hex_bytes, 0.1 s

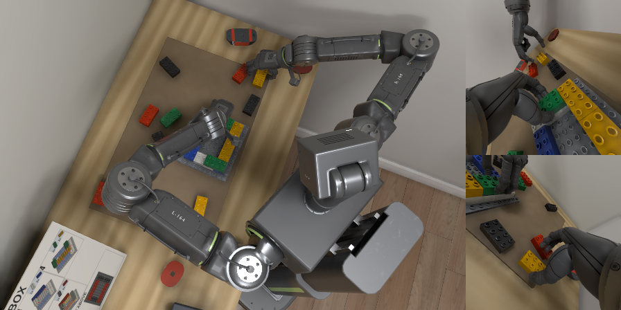R 215 1287 632, 0 100 0, -97 0 23, 51, tips 12 7 104, 20 71 105, 5 71 105, -8 34 56, -18 33 50. L 98 1288 480, 0 100 0, -41 0 -91, 27, tips 11 -18 104, 20 -58 105, 5 -58 105, -8 -35 47, -18 -35 43. Base. Camera 1346, 9 96 27, 100 -10 0

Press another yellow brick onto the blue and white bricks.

8008038108028088365B7800800800800800800800800800800800800800800800800800800800800800D9D800800800800800800800800800800800800800800800800800800
